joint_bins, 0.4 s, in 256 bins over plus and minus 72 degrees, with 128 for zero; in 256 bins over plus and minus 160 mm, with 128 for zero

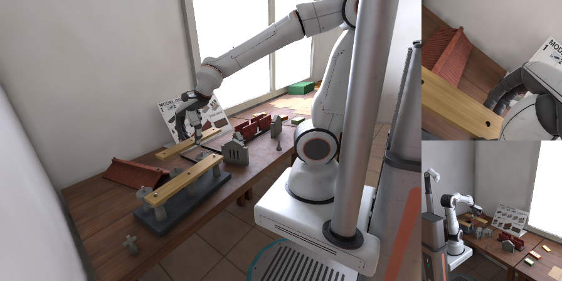R joints -21 -20 131 -38 41 31, 497 125 957, 4 0 -100, 100 -6 4, 50, tips 21 30 176, 34 101 178, 9 102 178, -14 61 79, -31 60 72. Torso joints 387. Base. Camera -101 631 1255, 64 -67 -38, -75 -65 -13

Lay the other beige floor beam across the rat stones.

102 130 122 111 145 149 67 128 128 128 128 128 128 128 128 128 128 128 128 128 128 128 128 128 128 128
